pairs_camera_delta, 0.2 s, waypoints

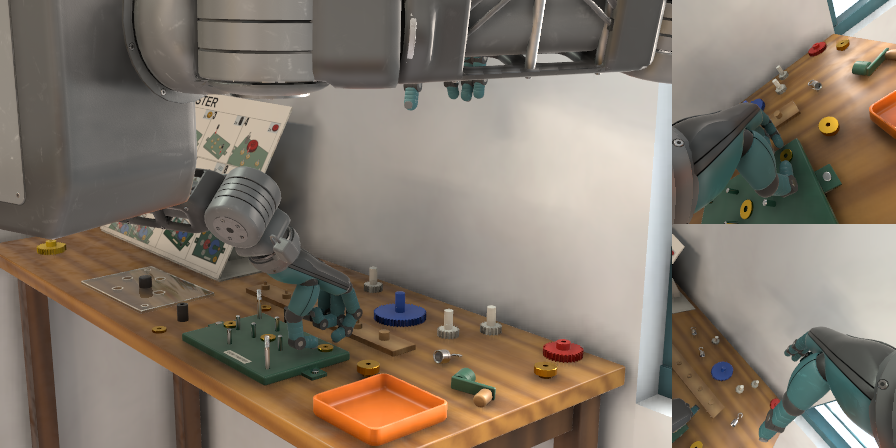R 119 -154 1197, 1 97 24, 56 -21 80, 96, tips 15 -12 123, 21 106 124, 4 106 125, -13 107 122. L -16 156 1275, 1 97 24, -78 16 -61, 12, tips 17 -27 107, 18 -66 108, 6 -44 74, -10 -40 67. Base. Camera 1278, -1 -97 -24

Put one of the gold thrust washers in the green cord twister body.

R: position x=+0 y=+0 z=+0 | L: position x=+0 y=+9 z=+2 rotation rx=+0.5 ry=-0.1 rz=-0.2 grip=-4 thumb thumb_x=+0 thumb_y=-2 thumb_z=+0 index index_x=+0 index_y=+5 index_z=+0 middle middle_x=+0 middle_y=+0 middle_z=+0 ring ring_x=+0 ring_y=+0 ring_z=-1 | base forward=+0 left=+0 turn_left=+0.0
